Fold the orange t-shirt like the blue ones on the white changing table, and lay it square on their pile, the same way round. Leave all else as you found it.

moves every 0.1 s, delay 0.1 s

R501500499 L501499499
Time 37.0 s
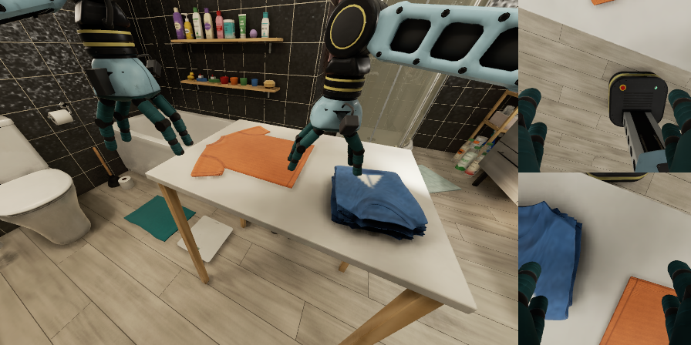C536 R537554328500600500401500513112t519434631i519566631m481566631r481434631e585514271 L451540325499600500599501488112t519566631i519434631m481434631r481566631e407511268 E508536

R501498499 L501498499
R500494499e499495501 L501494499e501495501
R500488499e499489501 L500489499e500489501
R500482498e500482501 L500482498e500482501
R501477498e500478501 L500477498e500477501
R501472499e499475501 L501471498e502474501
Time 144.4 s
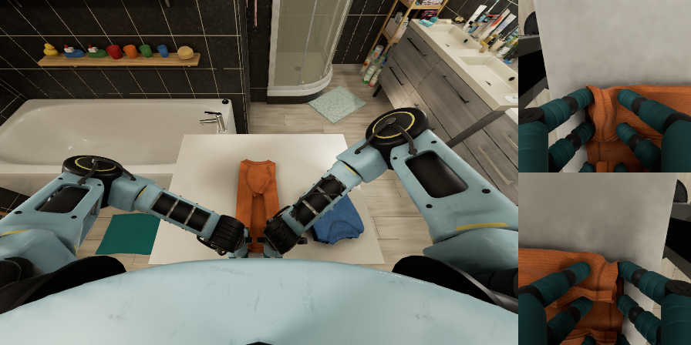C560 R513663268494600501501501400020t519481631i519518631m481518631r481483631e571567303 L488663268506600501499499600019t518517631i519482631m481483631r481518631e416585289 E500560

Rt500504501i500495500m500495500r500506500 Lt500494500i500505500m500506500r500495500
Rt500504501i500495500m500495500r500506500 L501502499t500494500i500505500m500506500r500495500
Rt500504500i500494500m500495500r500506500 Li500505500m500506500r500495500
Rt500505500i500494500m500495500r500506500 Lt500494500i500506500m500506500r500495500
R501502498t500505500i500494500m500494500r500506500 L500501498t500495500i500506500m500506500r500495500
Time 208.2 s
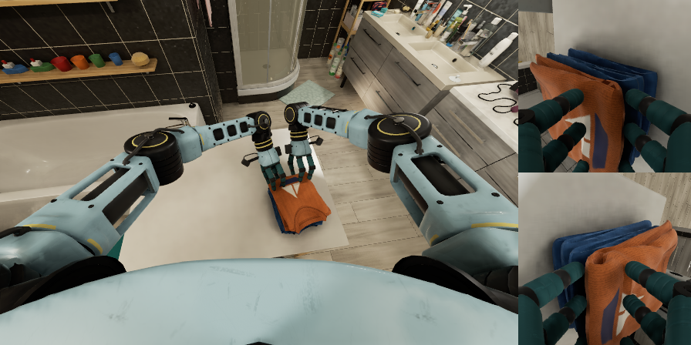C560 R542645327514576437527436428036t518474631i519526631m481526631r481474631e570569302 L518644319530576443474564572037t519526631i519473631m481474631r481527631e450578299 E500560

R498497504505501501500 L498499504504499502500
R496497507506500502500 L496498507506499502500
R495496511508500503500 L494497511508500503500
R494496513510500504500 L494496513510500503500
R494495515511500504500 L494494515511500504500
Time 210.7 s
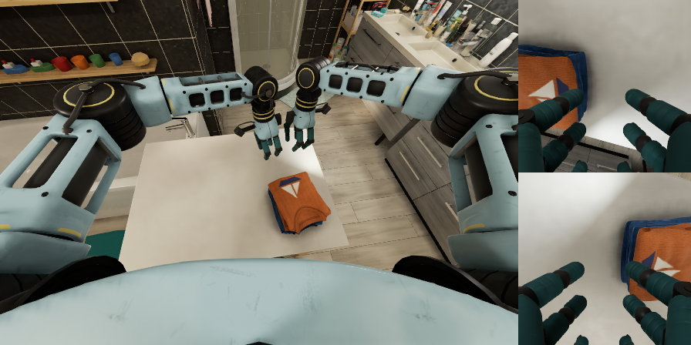C560 R535620347497599484534486407036t518474631i519526631m481526631r481474631e587548300 L511620338513599490466514593037t519526631i519473631m481474631r481527631e439554304 E500560

hold
L499499499
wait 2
R500498498t500488500i500512500m500512500r500488500 L498499498t500512500i500488500m500488500r500512500
R501498498t500476500i500524500m500524500r500476500e500497499 L496498497t500524500i500476500m500476500r500524500
R504496497501501500500t500466500i500534500m500534500r500466500e502494499 L493497495501501500500t500534500i500466500m500465500r500534500
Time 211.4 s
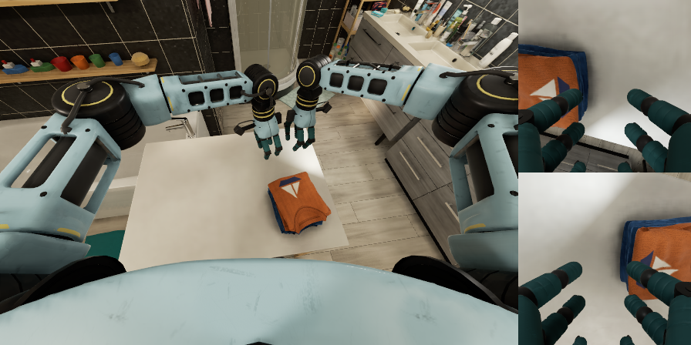C560 R535619347497599484534486407055t518464631i519535631m481535632r481466632e588547300 L511619338513599490466514593055t519536632i519465631m481465631r481535631e438554304 E500560

R507495495t500470500i500531500m500531500r500468500e506494497 L490495494501502500500t500527500i500471500m500470500r500530500
R510493494501502500500m500521499e510495495 L486493492501503501500i500479499m500479499r500521499
R512492493501503499500e512497494 L483492490501504501500t500508499
R515490492502503499500e515494492 L479490488501504501500
R517489491502503499500 L476489487501505501500
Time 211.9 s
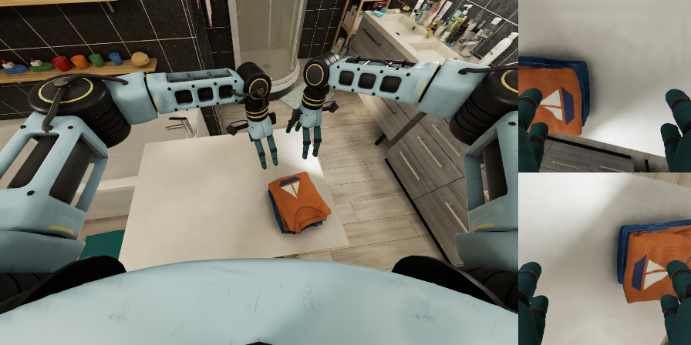C560 R540616345497599486531488406112t518434631i519566631m481565631r481434631e593544297 L505616335511599492470512595112t519565631i519434631m481434631r481566631e431552303 E500560

R519488490502504499500 L473488486501505502500
R520487490502504499500 L472487485501505502500
R520487490502504499500 L472488485501505502500
R521487490502504499500 L471487485501506502500
R521487490501504499500 L471487485501506502500
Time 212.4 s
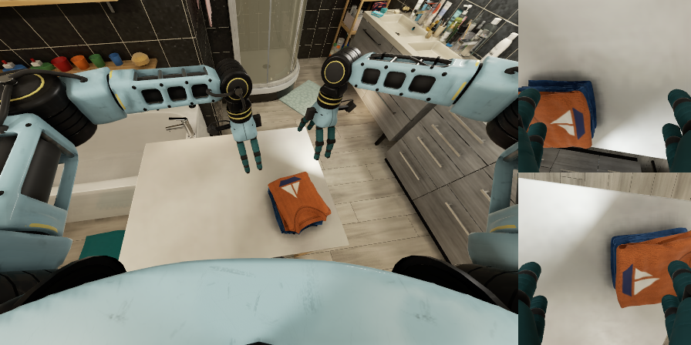C560 R549611341497600491525492404112t518434631i519566631m481566631r481434631e602541291 L492611329509599493477508597112t519566631i519434631m481434631r481566631e419548299 E500560

R521487490501504499500 L471487485501506502500
R520487490502504499500 L471487485501506502500
R520487490502504499500 L471487485501506502500
R521487490502504499500 L472488485501505502500
R521487489501504499500 L471488485501505502500
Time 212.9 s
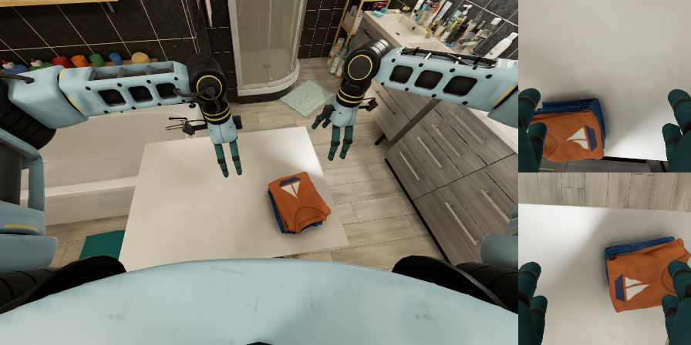C560 R559606337498600494519494402112t518434631i519566631m481566631r481434631e611540284 L480606323506600495485506599112t519566631i519434631m481434631r481566631e407545293 E500560

R521488489501504499500e513495484 L471487485501506502500
R520487490502504499500 L471487485501506502500
R520487490502504499500 L471487485502506502500
R520487490502504499500 L472487486502506502500e479495480
R520488490502504499500 L472488486501505502500e480494479
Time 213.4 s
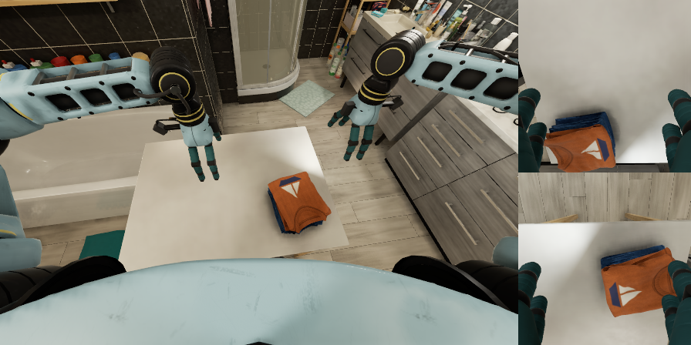C560 R568600333498600497512497401112t518434631i519566631m481566631r481434631e617538275 L467600317503600498494502600112t519566631i519434631m481434631r481566631e396543284 E500560

R520488490502503499500 L473488486501505502500
R518489491501503499500 L476489487501504502500
R515491492501503499500 L479490489501504502500
R512492494 L483492491500504501500
R510494495501502499500 L487494493500503501500
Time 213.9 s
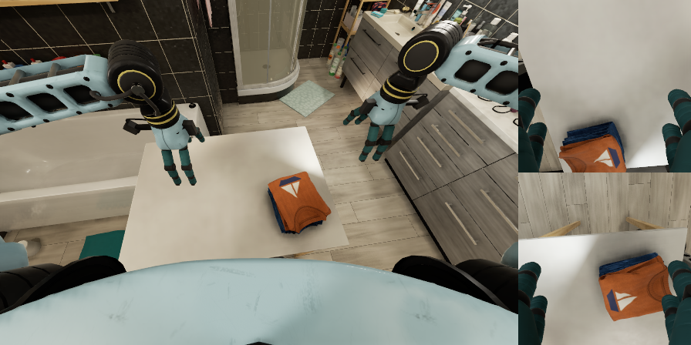C560 R576595330499600500508500400112t518434631i519566631m481566631r481434631e622539269 L457595312501600500501500600112t519566631i519434631m481434631r481566631e389542275 E500560

R507496496 L490496495
R504497497 L494497496500501501500
L497499497
hold
L499500499
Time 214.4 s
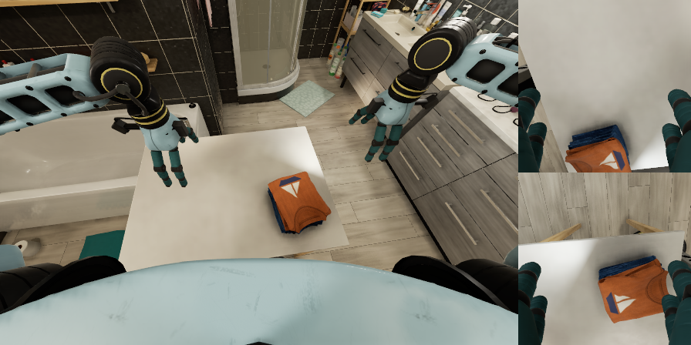C560 R578594329500600500507500400112t518434631i519566631m481566631r481434631e623540267 L454594311500600500503500600112t519566631i519434631m481434631r481566631e387543273 E500560

hold
hold
hold
hold
hold
